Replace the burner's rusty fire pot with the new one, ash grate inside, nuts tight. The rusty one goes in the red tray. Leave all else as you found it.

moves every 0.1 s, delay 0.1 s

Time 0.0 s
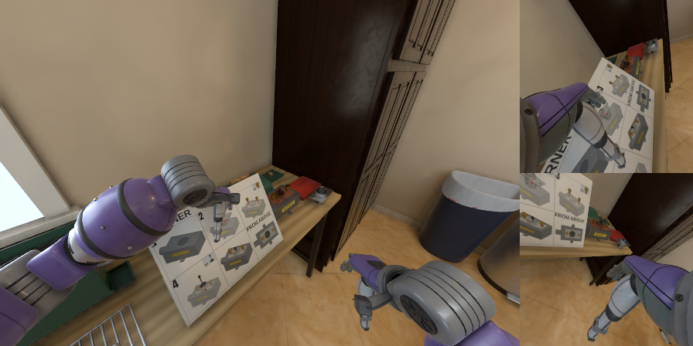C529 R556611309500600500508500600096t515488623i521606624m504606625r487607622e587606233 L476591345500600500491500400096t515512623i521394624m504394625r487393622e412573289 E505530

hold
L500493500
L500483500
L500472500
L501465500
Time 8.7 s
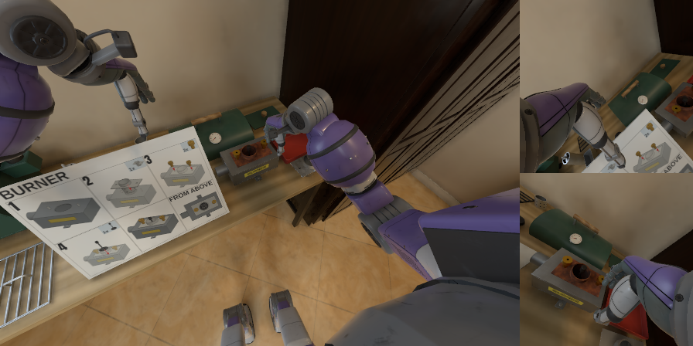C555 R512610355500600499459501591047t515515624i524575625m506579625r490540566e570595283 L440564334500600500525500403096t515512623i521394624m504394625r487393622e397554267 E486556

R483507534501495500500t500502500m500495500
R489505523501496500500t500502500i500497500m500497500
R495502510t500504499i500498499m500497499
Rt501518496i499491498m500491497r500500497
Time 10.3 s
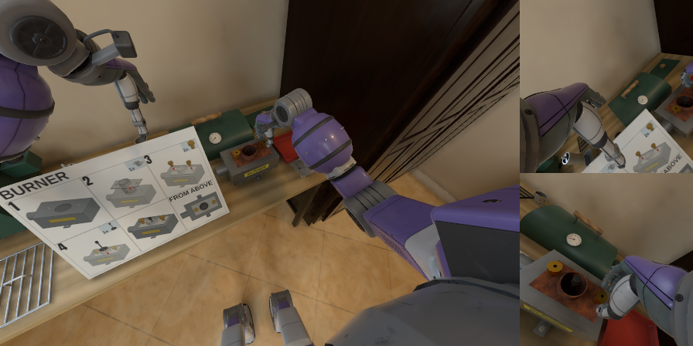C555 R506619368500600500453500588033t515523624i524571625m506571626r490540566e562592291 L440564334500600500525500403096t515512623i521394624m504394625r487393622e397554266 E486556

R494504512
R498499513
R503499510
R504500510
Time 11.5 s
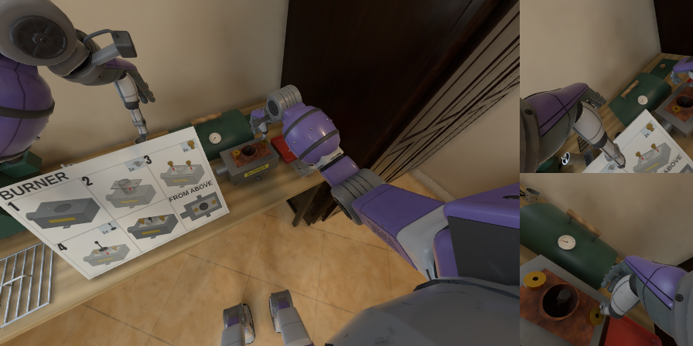C555 R501621376500600501453500588024t512532622i524571625m506571626r490540566e556589296 L440564334500600500525500403096t515512623i521394624m504394625r487393622e397554266 E486556

R500502485t507493502
R506502488t504489502
R510502492t500487502
R512502496t496486502
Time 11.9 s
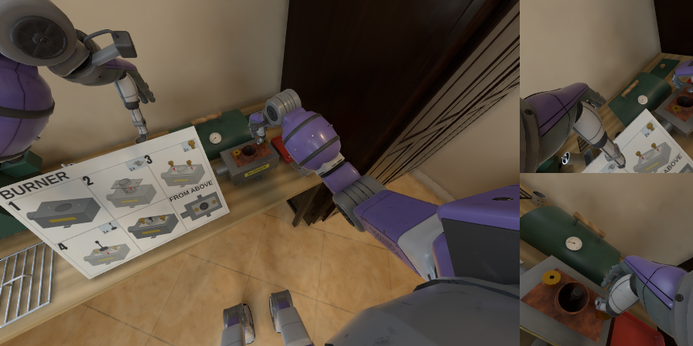C555 R501621371500600501453499588025t523531623i524571625m506571626r490540566e557591293 L440564334500600500525500403096t515512623i521394624m504394625r487393622e397554266 E486556

R512502500t493488502
R511501504t491491501
R510500507t490497500
R507499510t491501500
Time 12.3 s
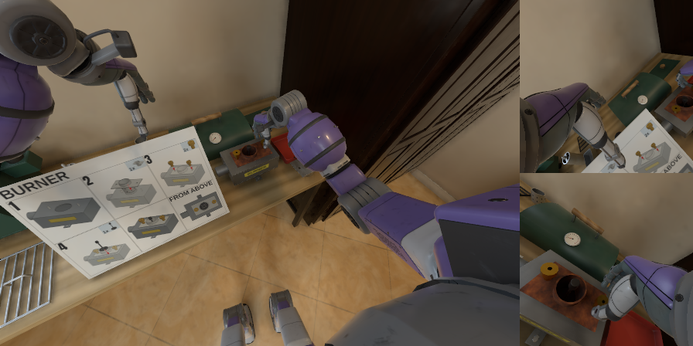C555 R505621372500600500453500588041t519515625i524571625m506571626r490540566e559591292 L440564334500600500525500403096t515512623i521394624m504394625r487393622e397554267 E486556

R502500511t495504500
R497500510t497506500
R493499509t501506500
R489499505t503506499
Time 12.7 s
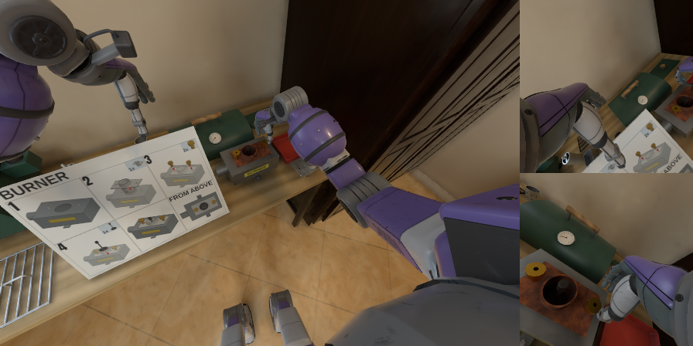C555 R505621376500600500453500588039t510517625i524571625m506571626r490540566e559589295 L440564334500600500525500403096t515512623i521394624m504394625r487393622e397554266 E486556

R487500501t505506499
R488501494t506504499
R489500489t509504500
R492500486t512501501
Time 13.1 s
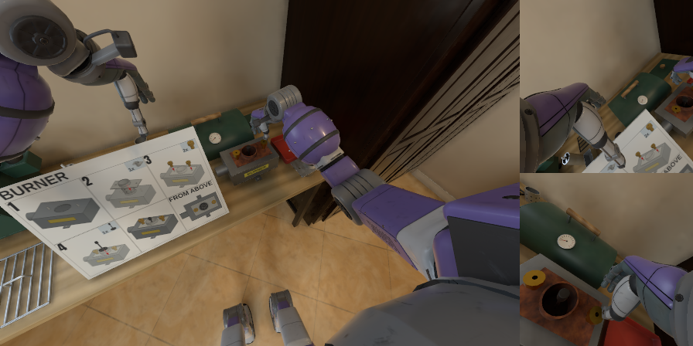C556 R502621376501600501453500588030t505526622i524571625m506571626r490540566e556589296 L440564334500600500525500403096t515512623i521394624m504394625r487393622e397554266 E486556

R496500484t515495502
R503501486t513489503
R509503490t507485503
R512503496t501484503
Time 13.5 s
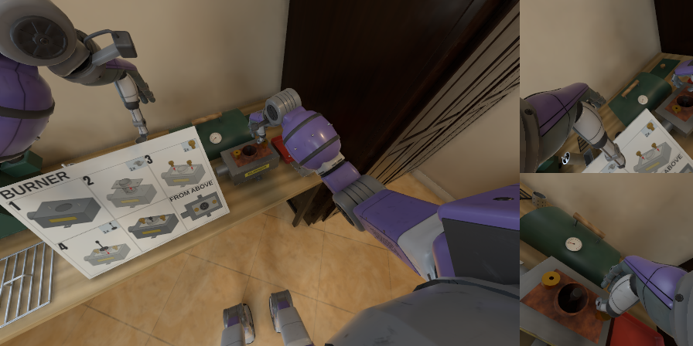C555 R501620372500600501453499588025t523531623i524571625m506571626r490540566e557591294 L440564334500600500525500403096t515512623i521394624m504394625r487393622e397554267 E486556

R513502500t496487502
R511501504t494491501
R508500506t493497500
R505500509t493501500
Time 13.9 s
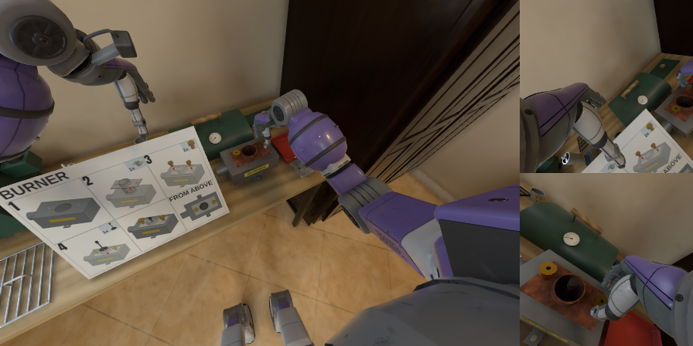C555 R505621372500600500453500588042t521514625i524571625m506571626r490540566e560591292 L440564334500600500525500403096t515512623i521394624m504394625r487393622e397554267 E486556

R502500510t493504500
R497499510t494508500
R493499509t497508499
R489500506t500510499
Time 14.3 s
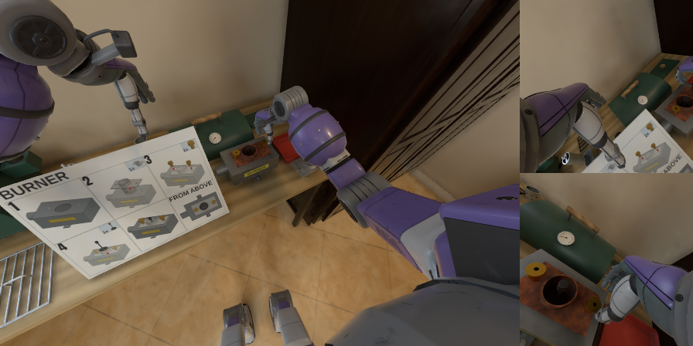C555 R505621376500600500453500588042t512514625i524571625m506571626r490540566e559589295 L440564334500600500525500403096t515512623i521394624m504394625r487393622e397554266 E486556

R486500501t503511499
R486500495t506510499
R488500490t509507500
R492501486t511502501
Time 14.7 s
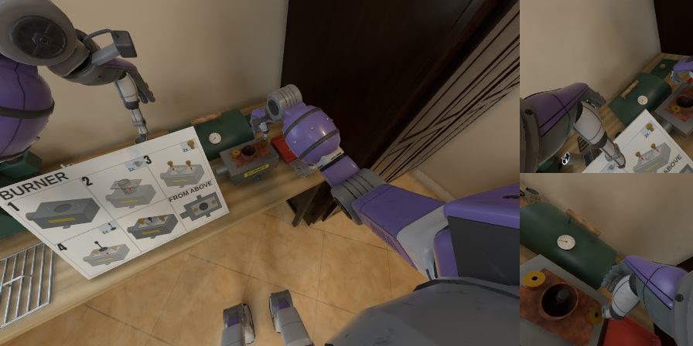C556 R501620376500600501453500588028t507528623i524571625m506571626r490540566e556589296 L440564334500600500525500403096t515512623i521394624m504394625r487393622e397554266 E486556

R498502484t511496502
R505503486t509490502
R509503490t505486503
R512503495t500483503
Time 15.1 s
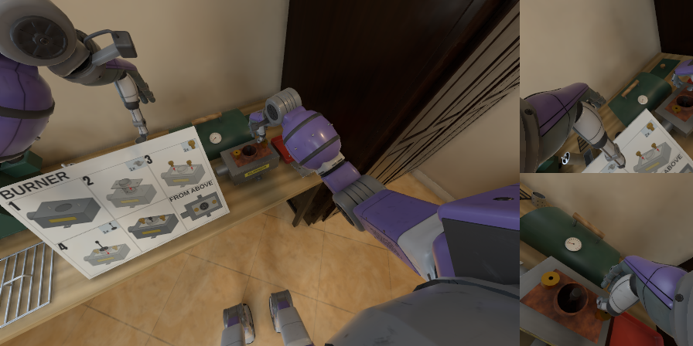C555 R501620372500600501453499588021t522535622i524571625m506571626r490540566e557591293 L440564334500600500525500403096t515512623i521394624m504394625r487393622e397554266 E486556

R513502500t495483502
R512502504t492487501
R510501507t491493500
R506501509t490499500
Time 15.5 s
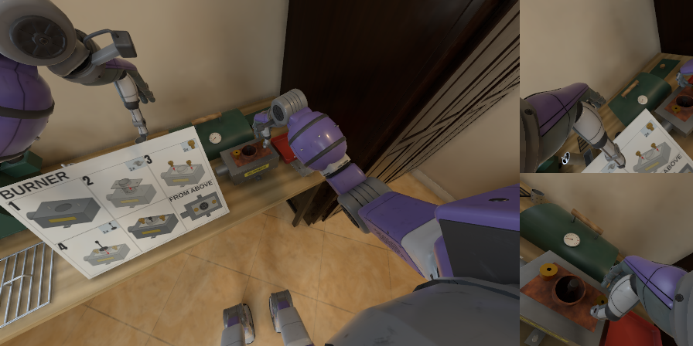C555 R505620372500600500453500588042t521514625i524571625m506571626r490540566e559591293 L440564334500600500525500403096t515512623i521394624m504394625r487393622e397554267 E486556

R502500510t493503500
R497500510t495506500
R493500509t498506500
R489500505t501507500
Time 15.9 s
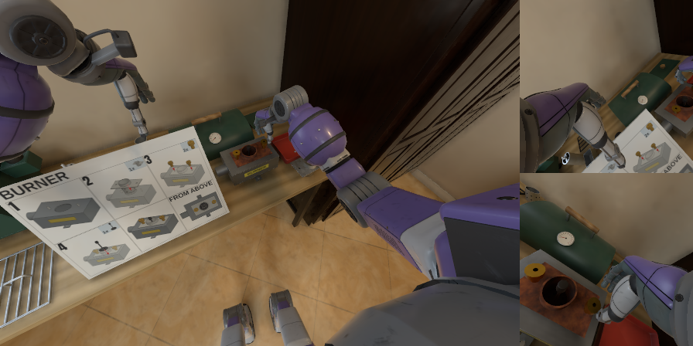C555 R505621376500600500453500588041t510515625i524571625m506571626r490540566e559589295 L440564334500600500525500403096t515512623i521394624m504394625r487393622e397554267 E486556

R487499501t504507500
R488500494t505506499
R489500489t509505500
R492500486t512502500
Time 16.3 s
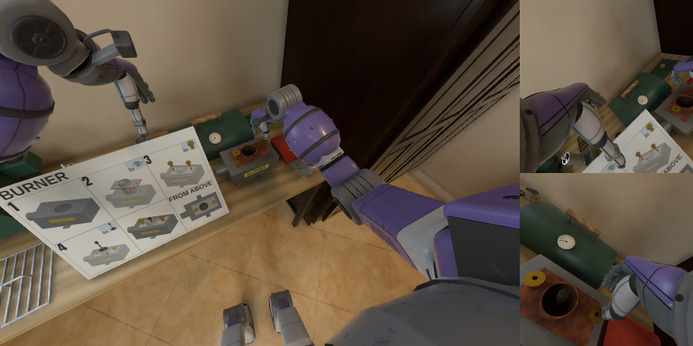C556 R502620376501600501453500588031t505525623i524571625m506571626r490540566e556589296 L440564334500600500525500403096t515512623i521394624m504394625r487393622e397554266 E486556

R495501484t515497502
R501501485t516490503
R508503489t511485503
R513503495t504483503
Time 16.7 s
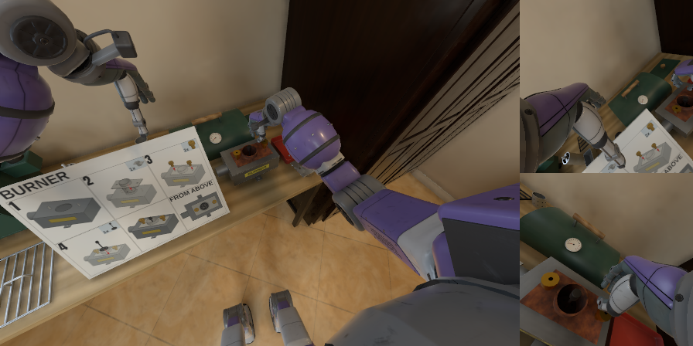C555 R501620372500600501453499588022t522534622i524571625m506571626r490540566e557591294 L440565334500600500525500403096t515512623i521394624m504394625r487393622e397554267 E486556

R513502500t497485502
R511501503t495489502
R509501505t494493501
R506501505t492499500
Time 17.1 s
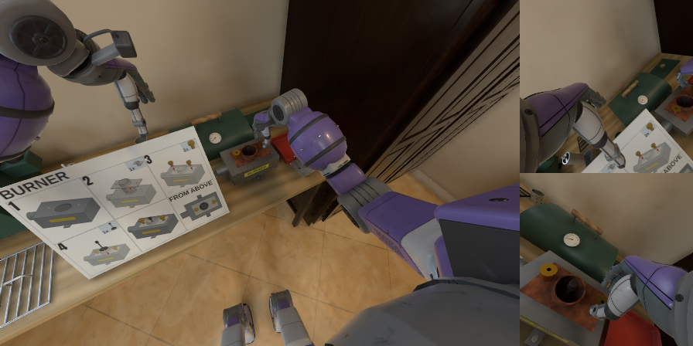C555 R505620372500600500453500588041t523515625i524571625m506571626r490540566e559591293 L440564334500600500525500403096t515512623i521394624m504394625r487393622e397554267 E486556

Rt492502500
Rt492505499
Rt494507499
Rt497507499
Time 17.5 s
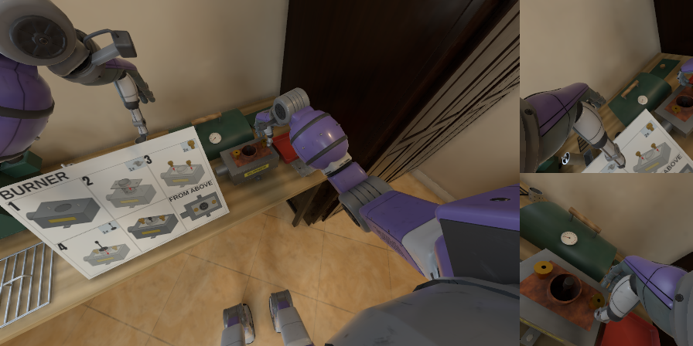C555 R506620373500600500453500588040t514516625i524571625m506571626r490540566e560591293 L440564334500600500525500403096t515512623i521394624m504394625r487393622e397554266 E486556

Rt499506499
Rt501506500
Rt502506500
Rt503506500
hold
Rt504506499
R499500501
R499500505t504507499
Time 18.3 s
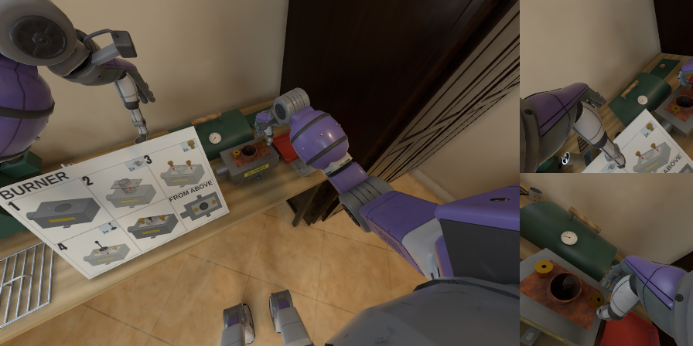C555 R506620372500600500453500588036t513520625i524571625m506571626r490540566e560591293 L440564334500600500525500403096t515512623i521394624m504394625r487393622e397554267 E486556

R498500509t504507499
R495500510t504508499
R491500509
R488500506t505508499
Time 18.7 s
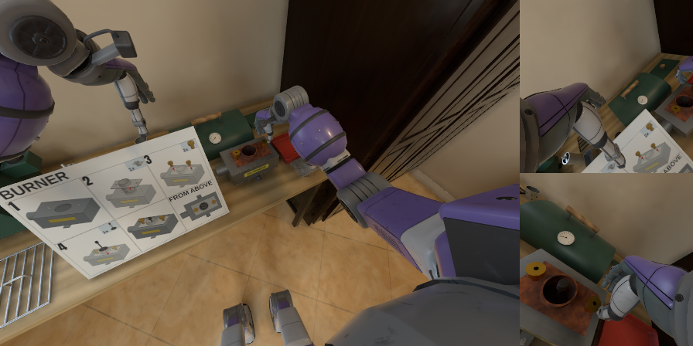C555 R506621376500600500453500588035t512521624i524571625m506571626r490540566e559589295 L440564334500600500525500403096t515512623i521394624m504394625r487393622e397554266 E486556

R485499501t507507499
R486499495t507504500
R488501489t507499501
R495502487t506495501
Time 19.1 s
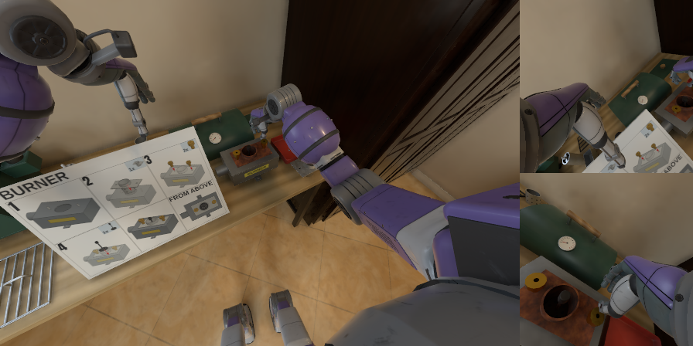C555 R501620376500600500453500588024t515532623i524571625m506571626r490540566e556589296 L440564334500600500525500403096t515512623i521394624m504394625r487393622e397554266 E486556

R500502486t504491502
R506502489t501489502
R509502492t498487502
R512502497t495486502
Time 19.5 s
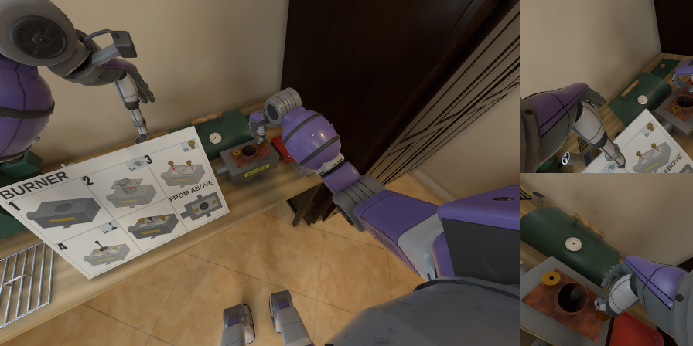C555 R501620371500600500453500588026t523530623i524571625m506571626r490540566e557591293 L440564334500600500525500403096t515512623i521394624m504394625r487393622e397554266 E486556

R512502500t493488502
R511501504t490492501
R509501507t490498500
R505500510t493501499
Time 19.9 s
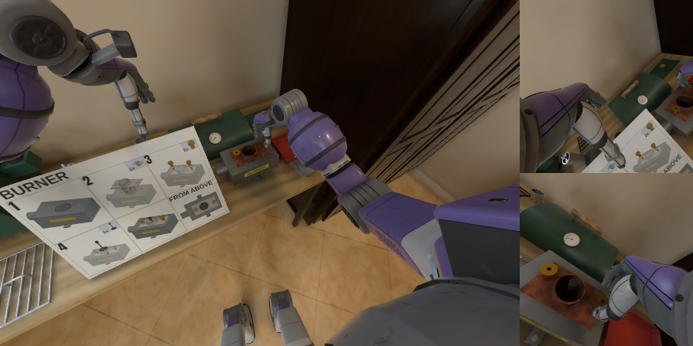C555 R505620372500600500453500588041t516515625i524571625m506571626r490540566e559591292 L440564334500600500525500403096t515512623i521394624m504394625r487393622e397554267 E486556

R502500510t496504499
R497500510t501505499
R493500509t503506500
R489500505t505506500
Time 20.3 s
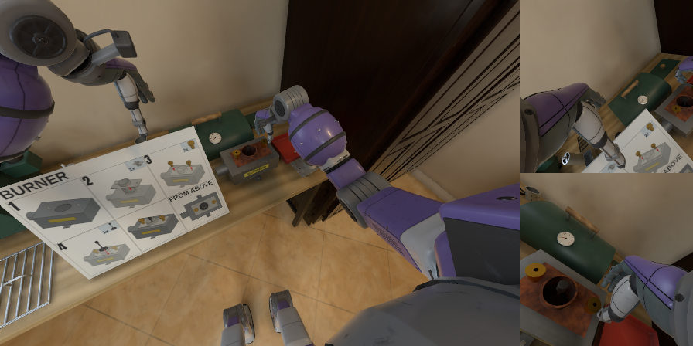C555 R505620376500600500453500588038t511518624i524571625m506571626r490540566e559589295 L440564334500600500525500403096t515512623i521394624m504394625r487393622e397554267 E486556

R486500501t506506500
R486500495t508507500
R487500489t511506500
R491501485t513501501
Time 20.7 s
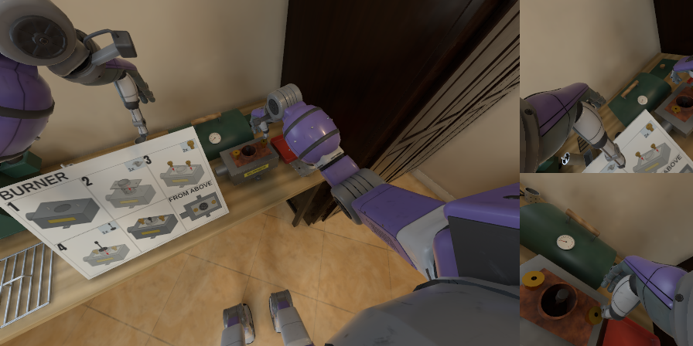C556 R501620376500600501453500588028t508528623i524571625m506571626r490540566e555589296 L440564334500600500525500403096t515512623i521394624m504394625r487393622e397554266 E486556

R497503483t512494502
R505503485t507489502
R510502490t502488502
R513501496t498489501
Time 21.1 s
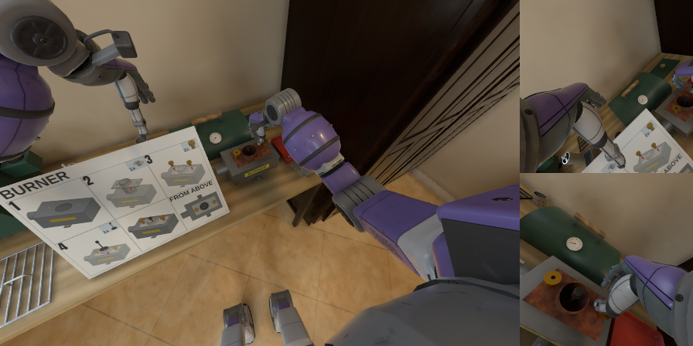C555 R501620371500600500453500588030t523526624i524571625m506571626r490540566e557591293 L440564334500600500525500403096t515512623i521394624m504394625r487393622e397554267 E486556

R512501500t496493501
R511501504t494496500
R509500508t494499500
R506499512t494502500
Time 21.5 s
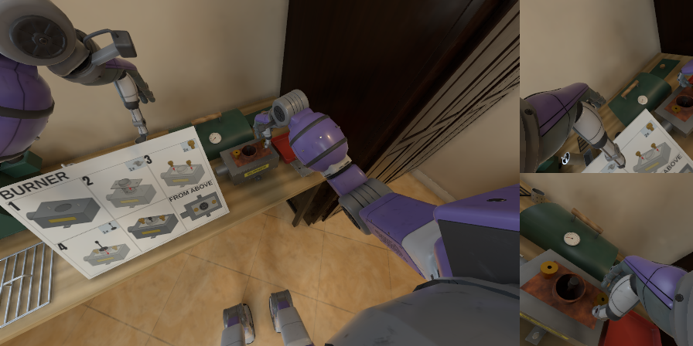C555 R506620371500600500453500588039t519517625i524571625m506571626r490540566e560591292 L440564334500600500525500403096t515512623i521394624m504394625r487393622e397554267 E486556

R502500513t496503500
R496500512t498505499
R491500510t499504499
R487500506t501504499
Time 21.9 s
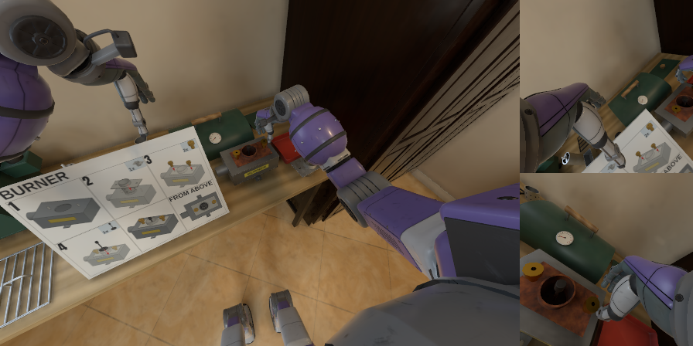C555 R506620376500600500453500588037t512519624i524571625m506571626r490540566e559589295 L440564334500600500525500403096t515512623i521394624m504394625r487393622e397554266 E486556

R484500501t502503500
R486500494t504503500
R488501488
R493501484t508498501
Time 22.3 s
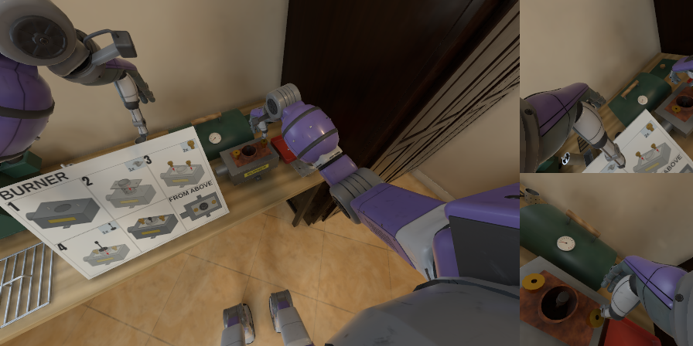C556 R500620376500600500453500588029t511527623i524571625m506571626r490540566e555588296 L440564334500600500525500403096t515512623i521394624m504394625r487393622e397554266 E486556

R500501484t506495501
R507503485t505492502
R511501491t502492502
R512500496t500495501
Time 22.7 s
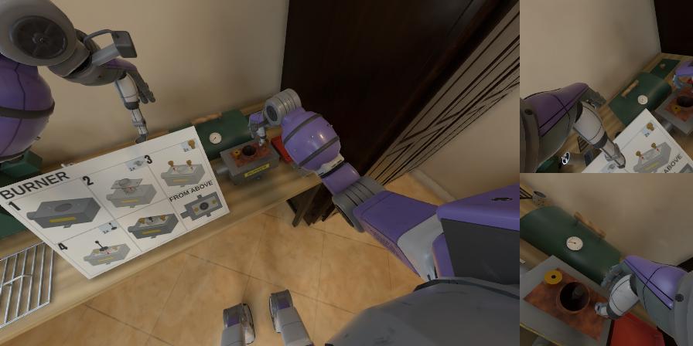C555 R501620371500600500453500588033t518524624i524571625m506571626r490540566e557591293 L440564334500600500525500403096t515512623i521394624m504394625r487393622e397554267 E486556

R512500499t499497500
R510501496t497499500
R508501492t497502500
R505501493
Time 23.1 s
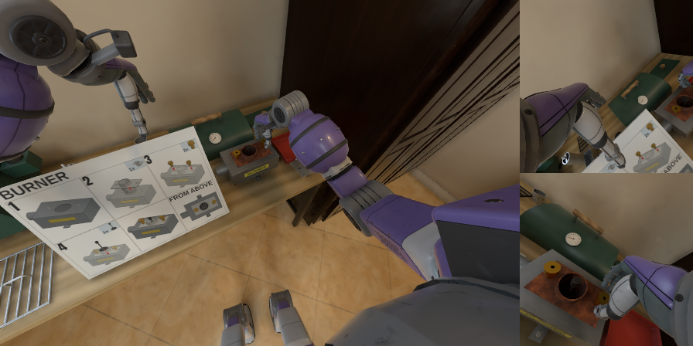C555 R505620369500600500453500588036t517520625i524571625m506571626r490540566e560592291 L440564334500600500525500403096t515512623i521394624m504394625r487393622e397554266 E486556

hold
Rt499501499
hold
Rt499504500i500498501m500497500
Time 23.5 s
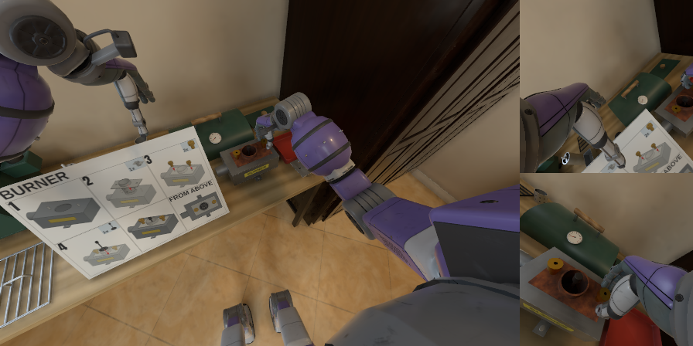C555 R506621368500600500453500588034t515522624i524571625m506571626r490540566e562593290 L440564334500600500525500403096t515512623i521394624m504394625r487393622e397554266 E486556

Rt500510500i500492500m500491500
Rt500511500i500488500m500487500
R500500500500501500500t500507500i500492500m500494500
Rt501505498i499497499m500499498r500500499
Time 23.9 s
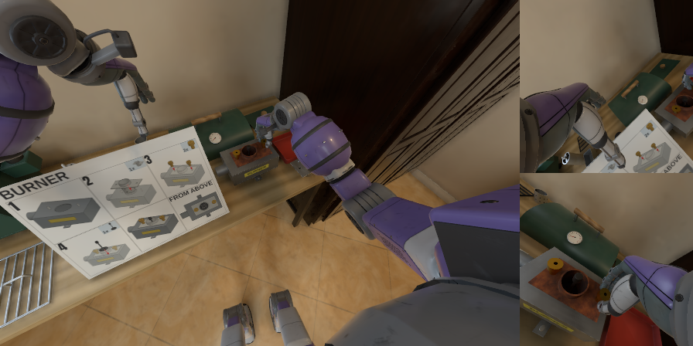C555 R506621368500600500453500588019t515529625i525564626m506563627r490540566e562593290 L440564334500600500525500403096t515512623i521394624m504394625r487393622e397554266 E486556

Rt501513495i498495497m500496496r500500497
Rt502520493i498492497m500492496
Rt502518494i498491497r500500497
Rt501514496m500493498r500500497
